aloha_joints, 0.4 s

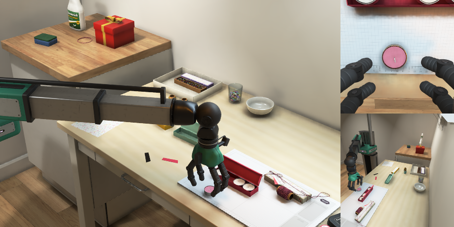R joints -36 192 192 0 -90 33, 750 508 809, 0 0 -100, 100 5 0, 61, tips 18 -39 147, 18 39 147, -18 39 147, -18 -39 147. Torso joints 725. Camera 1644 -443 1790, -65 58 -49, 68 73 -2
[-0.628, 0.192, 0.192, 0.001, -1.570, 0.581, 0.49, 0.018, -0.039, 0.147, 0.018, 0.039, 0.147, -0.018, 0.039, 0.147, -0.018, -0.039, 0.147, 0.725]

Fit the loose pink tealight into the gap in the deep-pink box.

[-0.628, 0.192, 0.192, 0.001, -1.570, 0.581, 0.49, 0.018, -0.039, 0.147, 0.018, 0.039, 0.147, -0.018, 0.039, 0.147, -0.018, -0.039, 0.147, 0.699]
